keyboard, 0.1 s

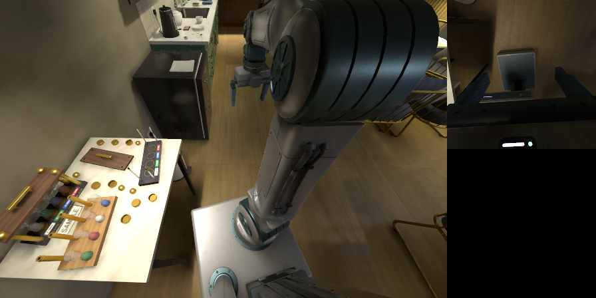R 95 358 494, 0 100 0, 97 0 25, 110. Base. Head -15 54. Camera 685, 0 81 58, 100 0 0

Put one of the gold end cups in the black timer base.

B 29 0 0.0
